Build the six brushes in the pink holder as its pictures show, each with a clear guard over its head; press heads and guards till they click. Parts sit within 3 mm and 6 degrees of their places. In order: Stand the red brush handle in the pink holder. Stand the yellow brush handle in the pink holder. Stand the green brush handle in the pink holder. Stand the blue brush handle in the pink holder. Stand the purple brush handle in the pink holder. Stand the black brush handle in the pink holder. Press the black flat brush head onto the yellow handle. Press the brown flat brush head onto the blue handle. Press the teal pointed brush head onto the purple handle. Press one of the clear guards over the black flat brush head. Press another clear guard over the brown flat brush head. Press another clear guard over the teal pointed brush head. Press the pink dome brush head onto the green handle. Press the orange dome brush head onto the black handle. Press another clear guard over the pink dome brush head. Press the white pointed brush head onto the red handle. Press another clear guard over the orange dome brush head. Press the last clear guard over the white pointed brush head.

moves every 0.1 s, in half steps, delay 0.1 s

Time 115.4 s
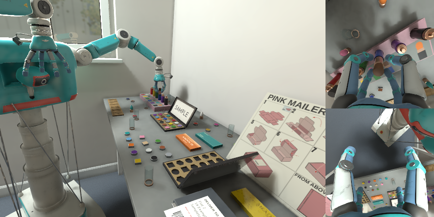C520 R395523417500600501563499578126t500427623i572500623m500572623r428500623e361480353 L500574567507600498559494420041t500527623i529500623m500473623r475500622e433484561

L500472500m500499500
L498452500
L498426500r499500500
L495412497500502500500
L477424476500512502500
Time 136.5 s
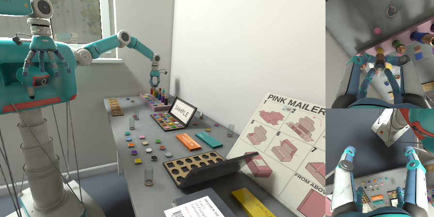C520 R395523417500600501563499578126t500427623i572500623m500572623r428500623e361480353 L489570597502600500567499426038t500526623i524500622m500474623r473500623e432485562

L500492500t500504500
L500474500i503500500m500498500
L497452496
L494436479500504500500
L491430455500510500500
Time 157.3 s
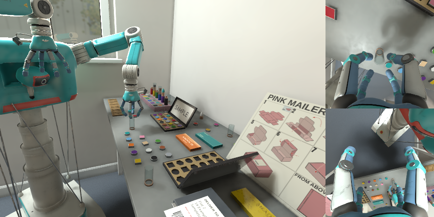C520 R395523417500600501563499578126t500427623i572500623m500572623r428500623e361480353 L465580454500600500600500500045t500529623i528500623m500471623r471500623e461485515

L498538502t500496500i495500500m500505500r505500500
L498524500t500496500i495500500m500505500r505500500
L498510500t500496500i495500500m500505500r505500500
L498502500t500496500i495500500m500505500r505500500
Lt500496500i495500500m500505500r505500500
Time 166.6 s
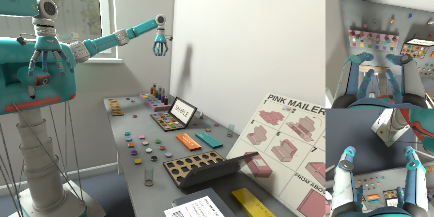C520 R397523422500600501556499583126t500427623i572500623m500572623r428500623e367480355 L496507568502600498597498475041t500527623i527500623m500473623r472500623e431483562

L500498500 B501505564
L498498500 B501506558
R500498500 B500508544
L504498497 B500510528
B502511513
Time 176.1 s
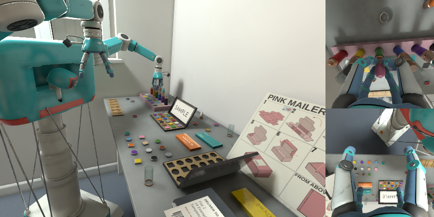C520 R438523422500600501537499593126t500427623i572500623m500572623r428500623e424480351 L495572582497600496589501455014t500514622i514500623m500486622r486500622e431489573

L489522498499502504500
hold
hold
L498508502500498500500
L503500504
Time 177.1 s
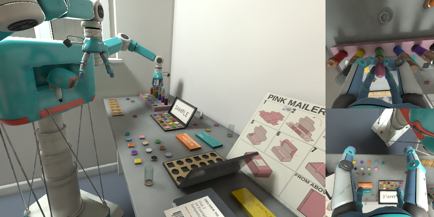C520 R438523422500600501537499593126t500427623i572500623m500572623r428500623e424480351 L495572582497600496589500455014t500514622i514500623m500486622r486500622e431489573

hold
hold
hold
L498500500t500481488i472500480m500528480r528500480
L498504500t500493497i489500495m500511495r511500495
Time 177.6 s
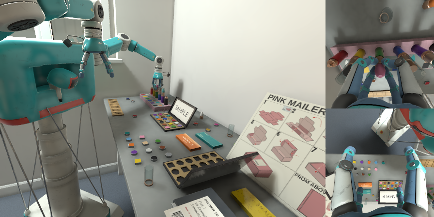C520 R438523422500600501537499593126t500427623i572500623m500572623r428500623e424480351 L495572582497600495589500455014t500514622i514500623m500486622r486500622e430489573

L498504500t500501500i501500500m500499500r499500500
Lt500502500i502500500m500498500r498500500
Lt500503500i502500500m500497500r497500500
Lt500503499i503500499m500497499r497500499
Lt500513500i513500500m500487500r487500500
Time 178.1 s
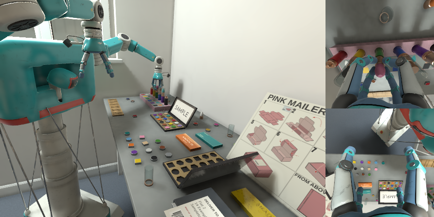C520 R438523422500600501537499593126t500427623i572500623m500572623r428500623e424480351 L495573582497600495589500455021t500517622i517500623m500483623r482500623e431490573

Li513500500
L500496500t500509501
L500492500
L500474500
L498452500
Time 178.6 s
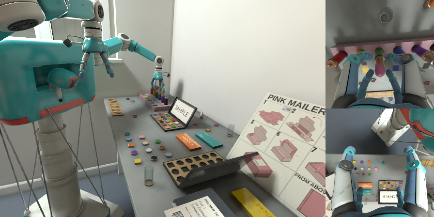C520 R438523422500600501537499593126t500427623i572500623m500572623r428500623e424480351 L495572582497600496589501455046t500530623i529500623m500471623r470500623e431489573

L498430500
L504416497500502500500
L522424490500512500500
L544446477502524500500
L568492464502536498500
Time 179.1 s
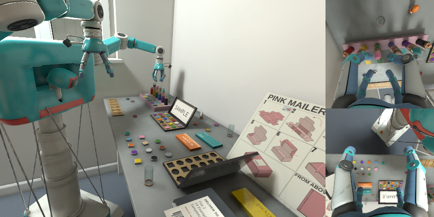C520 R438523422500600501537499593126t500427623i572500623m500572623r428500623e424480351 L498554581497600496586500449046t500530623i530500623m500470623r470500623e427488574

L585536455502546498500
L590558452502548498500
L590560450502550498500
L588556452502550498500e594532441
L587554455501546496500
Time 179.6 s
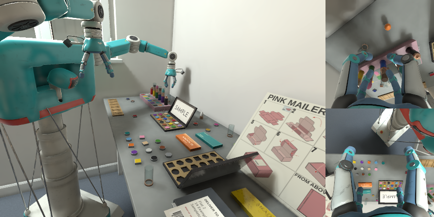C520 R438523422500600501537499593126t500427623i572500623m500572623r428500623e424480351 L521565568498600498557500418046t500530623i530500623m500470623r470500623e449492564

L574548461501540496500
L553544471502530498500
L531534484502518498500
L511526494500508498500
L502514500
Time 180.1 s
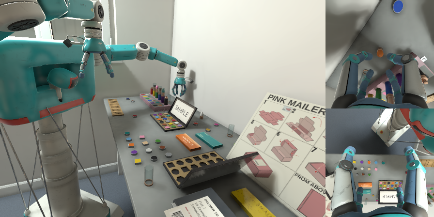C520 R438523422500600501537499593126t500427623i572500623m500572623r428500623e424480351 L537577560500600500532500405046t500530623i530500623m500470623r470500623e467504550

L500504500500500500500
hold
L498496500
hold
hold
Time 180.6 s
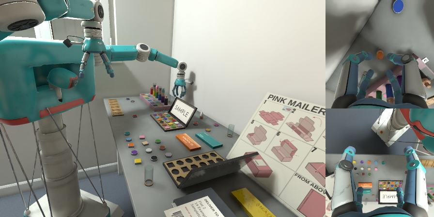C520 R438523422500600501537499593126t500427623i572500623m500572623r428500623e424480351 L537579559500600500531500405046t500530623i530500623m500470623r470500623e468505549

hold
L498518500t500496500i496500500m500504500r504500500
L498542500t500495500i495500500m500505500r505500500
L496556501t500495500m500505500
L496558501t500495500i495500500m500505500r505500500
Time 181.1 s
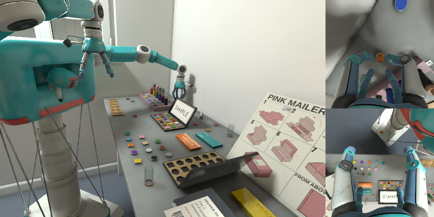C520 R438523422500600501537499593126t500427623i572500623m500572623r428500623e424480351 L537585559500600500531500405039t500526623i527500623m500473623r473500623e468508548

L496546501t500495500i495500500m500505500r505500500
L498532500t500495500i495500500m500505500r505500500
L498514500t500495500i495500500m500505500r505500500
L498504500t500495500i495500500m500505500r505500500
Lt500495500i495500500m500505500r505500500
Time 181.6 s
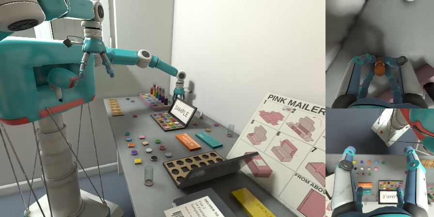C520 R438523422500600501537499593126t500427623i572500623m500572623r428500623e424480351 L536595559500600500531500405025t500519623i520500623m500480623r480500623e470515546

Lt500495500i495500500m500505500r505500500
Lt500495500i495500500m500505500r505500500
Lt500500499i499500500m500501500r505500500
Lt500494497i492500496m500509496r507500496
Lt500484491i477500487m500524486r521500487
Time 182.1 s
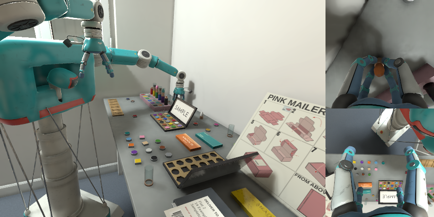C520 R438523422500600501537499593126t500427623i572500623m500572623r428500623e424480351 L536595560500600500531500405019t500515624i517500624m500483624r485500624e470515546

L500494500t500479488i471500481m500529480r527500481
L498478500m500528481
L498458500t500481488i473500482r525500483
L493436497500504500500
L488420490500510500500
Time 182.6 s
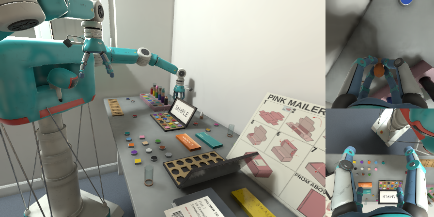C520 R438523422500600501537499593126t500427623i572500623m500572623r428500623e424480351 L536589559500600500531500405015t500513623i515500623m500485623r486500622e469512548

L471414477500522500500
L454416462500536500500
L444426454500546500500
L441436448500550500500
L441450446498550500500t500479486i470500478m500531478r528500480
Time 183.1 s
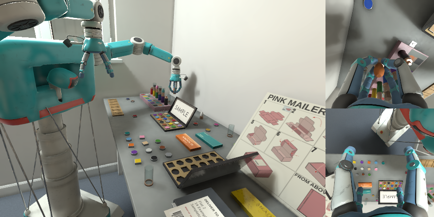C520 R438523422500600501537499593126t500427623i572500623m500572623r428500623e424480351 L526568551501600500501500400015t500513623i515500623m500485623r486500622e458495558

L443464448498548500500t500478485i469500476m500532476r530500478
L451484457498540502500t500477484i467500475m500533475r531500477
L461498467500532502500
L476512480500518500500
L490518492498508500500
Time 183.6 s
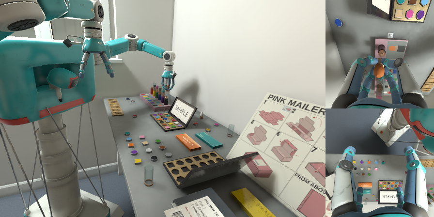C520 R438523422500600501537499593126t500427623i572500623m500572623r428500623e424480351 L513563539501600500464500407015t500513622i514500623m500485623r486500622e447490565

L498514498
hold
hold
L498498500
hold
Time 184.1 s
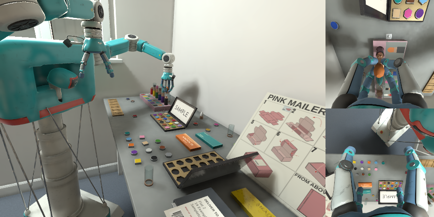C520 R438523422500600501537499593126t500427623i572500623m500572623r428500623e424480351 L513566539500600499463500407015t500513622i514500623m500485623r486500622e447490565

hold
hold
L496508501504500499500
L496518499506500499500
L496520499504500499500e511498492
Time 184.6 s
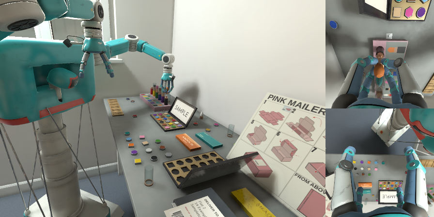C520 R438523422500600501537499593126t500427623i572500623m500572623r428500623e424480351 L512567539500600501463501407015t500513622i514500623m500485623r486500622e448491565

L498518500e507498495
L498512500
L496512503
L498506500
Lt500475482i465500472m500536471r533500473
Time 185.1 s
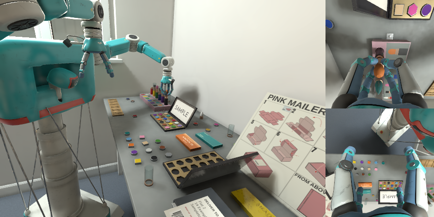C520 R438523422500600501537499593126t500427623i572500623m500572623r428500623e424480351 L512572539501600502463503407014t500513622i514500623m500485623r486500622e449491564

hold
L498504502
Lr533500474
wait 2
L494510501503500504500
L490518502
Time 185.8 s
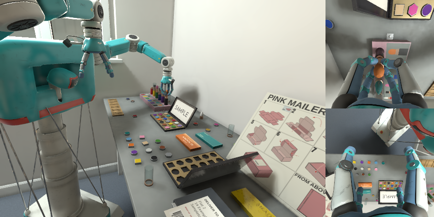C520 R438523422500600501537499593126t500427623i572500623m500572623r428500623e424480351 L512572539501600502463503407014t500513622i514500623m500485623r487500622e449491564

L486522503501502506500
L486524503
L489524504501500506500
Lr534500473
L498510502500500502500
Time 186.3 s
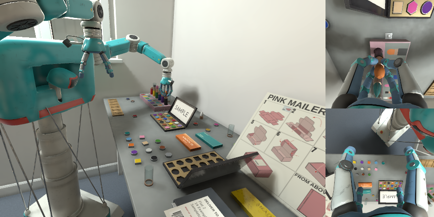C520 R438523422500600501537499593126t500427623i572500623m500572623r428500623e424480351 L511573538499600504462503407014t500513622i514500622m500485623r486500622e450491564

L503502504500498498500
L505496503
L502490502
L500490500498500500500
L500492500
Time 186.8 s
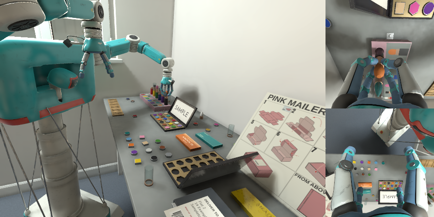C520 R438523422500600501537499593126t500427623i572500623m500572623r428500623e424480351 L512573539500600503463503407014t500513622i514500622m500485623r486500622e450491564

hold
hold
hold
L498500500t500486492i480500488m500521488r519500488
L498504500t500499500i499500500m500501500r501500500
L498504500t500501500i501500500m500499500r499500500
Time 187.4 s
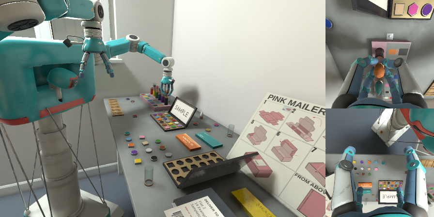C520 R438523422500600501537499593126t500427623i572500623m500572623r428500623e424480351 L512572539500600502463502407015t500513622i514500622m500485623r486500622e449491564

Lt500502500i502500500m500498500r498500500
Lt500503499i503500499m500497499r497500499
Lt500508500i507500500m500493500r492500500
Lt500517500i516500500m500484500r484500500
Li514500500m500487500
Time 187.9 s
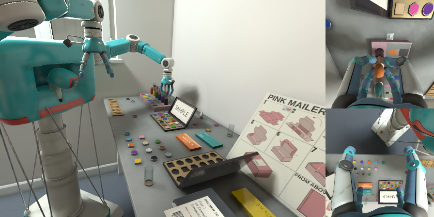C520 R438523422500600501537499593126t500427623i572500623m500572623r428500623e424480351 L512573539500600503463502407028t500520623i521500623m500479623r480500622e450491564

L498496500t500509500
L498490500i504500500
L500472500
L500452502
L501432514500494498500
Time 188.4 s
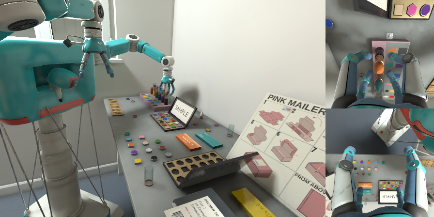C520 R438523422500600501537499593126t500427623i572500623m500572623r428500623e424480351 L512569539500600503463502407051t500532623i532500623m500468623r468500623e449491564

L502422532500486498500
L509434566500472500500
L512460595498460500500
L514502611498454500500
L514536611498452500500
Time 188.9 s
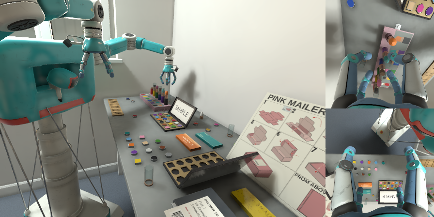C520 R438523422500600501537499593126t500427623i572500623m500572623r428500623e424480351 L515555555500600501486501401051t500532623i532500623m500468623r467500623e444488567

L515552607500454500500
L514554603500456498500
L511548588500464498500e535526483
L507542570500472498500
L506532542502482498500
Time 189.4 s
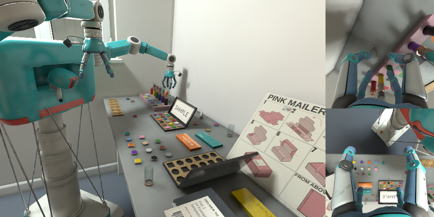C520 R438523422500600501537499593126t500427623i572500623m500572623r428500623e424480351 L519569582500600500525500403051t500532623i532500623m500468623r467500623e450494564

L501528518502492500500
L499516504500498500500
L498504502
hold
hold
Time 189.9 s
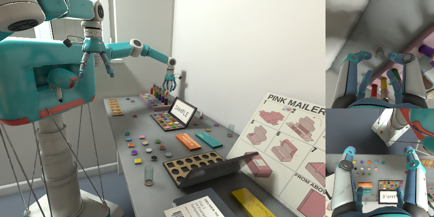C520 R438523422500600501537499593126t500427623i572500623m500572623r428500623e424480351 L519574586500600500531500405051t500532623i532500623m500467623r467500623e454499562

hold
L500516500t500495500i496500500m500505500r504500500
L500536500
L502550500t500495500i496500500
L502552502t500495500i496500500m500505500r504500500
L500542500t500495500i496500500m500505500
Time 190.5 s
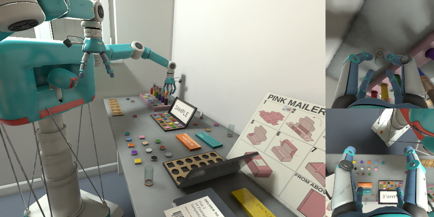C520 R438523422500600501537499593126t500427623i572500623m500572623r428500623e424480351 L520583586500600500531500405042t500527623i529500623m500472623r471500623e456502561

L498526500t500495500i496500500m500505500r504500500
L498512500t500495500i496500500m500505500r504500500
L500502500t500495500i496500500m500505500
Lt500495500i496500500m500505500r504500500
Lt500495500i496500500m500505500r504500500
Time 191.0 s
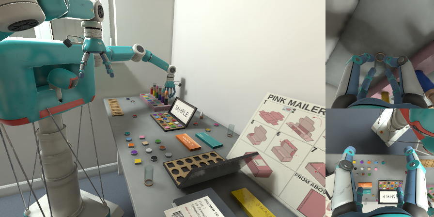C520 R438523422500600501537499593126t500427623i572500623m500572623r428500623e424480351 L520589586500600500531500405027t500519623i523500623m500479623r476500623e458507560

Lt500495500i496500500m500505500
Lt500501500i496500501m500500499r504500501
Li496500500m500500499r504500500
Lt500501499i495500500r505500500
L498494500i494500500r500500499
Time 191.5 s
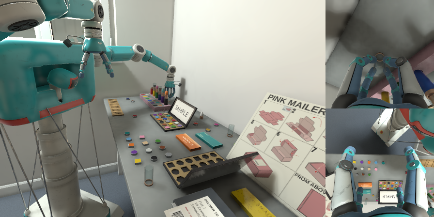C520 R438523422500600501537499593126t500427623i572500623m500572623r428500623e424480351 L520589586500600500531500405025t500519624i518500624m500480623r480500623e458507560

L498478500t500489495i485500492m500515493r514500493
L498458500t500480489i473500482m500527484r527500483
L494436499500496500500t500480489i473500481m500527484r528500483
L487420498500490500500t500482490
L471412496500478500500i475500483
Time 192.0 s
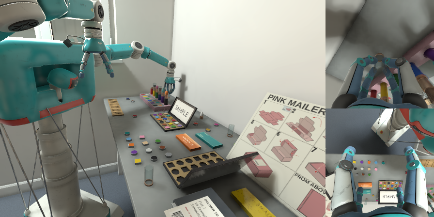C520 R438523422500600501537499593126t500427623i572500623m500572623r428500623e424480351 L519578586500600500533500406020t500516622i515500623m500482622r482500622e455502562

L454410493500464500500
L441410491500454500500
L437414490500450500500
L437424490500448500500t500481489i473500482m500527483r529500482
L441440489500452500500t500478487i470500479m500530480r532500479
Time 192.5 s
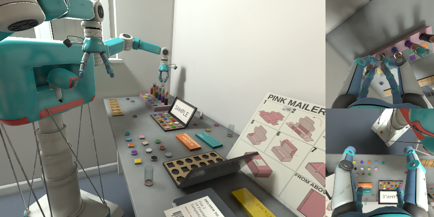C520 R438523422500600501537499593126t500427623i572500623m500572623r428500623e424480351 L505555584500600500566500425020t500516622i515500623m500482622r482500622e436489571

L449468490500460500500t500480487i472500480m500529481r530500480
L460496494500468500500t500482490i475500484m500526485r527500484
L475516497498480500500
L490520500498492500500
L498514500
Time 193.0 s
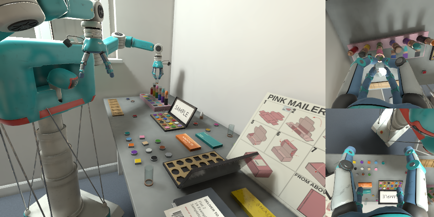C520 R438523422500600501537499593126t500427623i572500623m500572623r428500623e424480351 L495552582500600500585500447020t500516622i515500623m500482622r482500622e423487575

hold
hold
hold
hold
L498510500502500498500e497510505
L498522500501500496500e493506503
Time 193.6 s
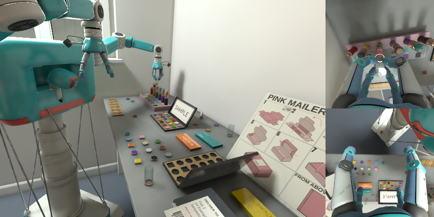C520 R438523422500600501537499593126t500427623i572500623m500572623r428500623e424480351 L495553582500600500585500447020t500516622i515500623m500482622r482500622e423487575

L500526500e502500500
L498530502e506502499
L500534500
L500538500
L498538500
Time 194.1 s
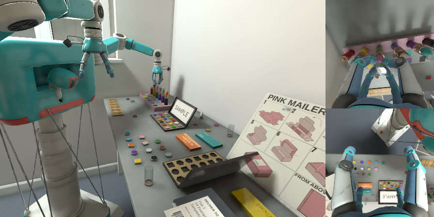C520 R438523422500600501537499593126t500427623i572500623m500572623r428500623e424480351 L495562582502600500585498447020t500516622i515500623m500482622r482500622e424488575

L496534501
L494530499500500502500
L491524498501502504500
L491520498t500479487i472499481m500529481r530499480
L494518501t500477485i468500476m500532478r533500477
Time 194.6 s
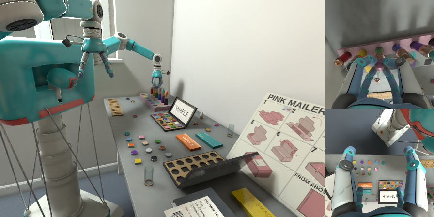C520 R437523422500600501537499593126t500427623i572500623m500572623r428500623e424480351 L495569581502600501585499447020t500516622i515500622m500482622r482500622e426489574

L498508502498498502500t500475483i466500473m500534475r535500474
L501500504500498500500
L501494504500500498500
L500490502
L500488500t500478486i469500477m500532478r533500477
